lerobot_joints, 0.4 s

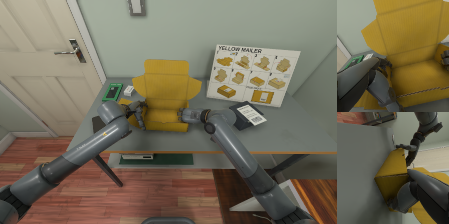R joints 8 27 -23 116 45 -51 -64, 581 -90 27, 67 7 -74, 8 98 17, 16, tips 15 30 123, 25 62 124, 6 62 124, -14 61 121. L joints 17 46 -36 119 23 -60 70, 569 120 47, 10 -40 -91, -99 -11 -6, 96, tips 17 22 117, 30 -115 118, 6 -116 119, -19 -116 116. Torso joints 619. Base. Head 0 47. Camera 126 1 554, 68 0 -73, 0 -100 0
{"right_j1.pos": 8.2, "right_j2.pos": 26.6, "right_j3.pos": -22.5, "right_j4.pos": 115.5, "right_j5.pos": 44.6, "right_j6.pos": -50.9, "right_j7.pos": -64.5, "right_grip.pos": 16, "right_thumb_x.pos": 15.1, "right_thumb_y.pos": 29.7, "right_thumb_z.pos": 122.6, "right_index_x.pos": 24.9, "right_index_y.pos": 61.7, "right_index_z.pos": 123.6, "right_middle_x.pos": 5.6, "right_middle_y.pos": 62.0, "right_middle_z.pos": 123.7, "right_ring_x.pos": -13.8, "right_ring_y.pos": 60.8, "right_ring_z.pos": 121.2, "left_j1.pos": 17.5, "left_j2.pos": 46.2, "left_j3.pos": -36.3, "left_j4.pos": 119.4, "left_j5.pos": 22.8, "left_j6.pos": -60.3, "left_j7.pos": 69.9, "left_grip.pos": 100, "left_thumb_x.pos": 17.1, "left_thumb_y.pos": 22.3, "left_thumb_z.pos": 116.8, "left_index_x.pos": 30.1, "left_index_y.pos": -115.1, "left_index_z.pos": 117.9, "left_middle_x.pos": 5.6, "left_middle_y.pos": -115.8, "left_middle_z.pos": 119.4, "left_ring_x.pos": -18.9, "left_ring_y.pos": -116.3, "left_ring_z.pos": 116.0, "t1.pos": 619.3, "forward.pos": 0.0, "left.pos": 0.0, "turn_left.pos": 0.0, "pan.pos": 0.0, "tilt.pos": 47.0}

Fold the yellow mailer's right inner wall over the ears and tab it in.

{"right_j1.pos": 8.7, "right_j2.pos": 27.6, "right_j3.pos": -22.8, "right_j4.pos": 113.0, "right_j5.pos": 48.1, "right_j6.pos": -48.3, "right_j7.pos": -69.1, "right_grip.pos": 1, "right_thumb_x.pos": 17.6, "right_thumb_y.pos": 41.5, "right_thumb_z.pos": 119.6, "right_index_x.pos": 24.4, "right_index_y.pos": 57.1, "right_index_z.pos": 122.6, "right_middle_x.pos": 5.6, "right_middle_y.pos": 60.3, "right_middle_z.pos": 123.2, "right_ring_x.pos": -13.7, "right_ring_y.pos": 59.0, "right_ring_z.pos": 120.5, "left_j1.pos": 17.9, "left_j2.pos": 46.0, "left_j3.pos": -36.3, "left_j4.pos": 118.7, "left_j5.pos": 23.9, "left_j6.pos": -59.8, "left_j7.pos": 69.5, "left_grip.pos": 100, "left_thumb_x.pos": 17.3, "left_thumb_y.pos": 21.5, "left_thumb_z.pos": 116.6, "left_index_x.pos": 30.2, "left_index_y.pos": -117.2, "left_index_z.pos": 117.1, "left_middle_x.pos": 5.6, "left_middle_y.pos": -109.7, "left_middle_z.pos": 121.4, "left_ring_x.pos": -18.9, "left_ring_y.pos": -115.8, "left_ring_z.pos": 116.0, "t1.pos": 618.4, "forward.pos": 0.0, "left.pos": 0.0, "turn_left.pos": 0.0, "pan.pos": 0.0, "tilt.pos": 47.0}
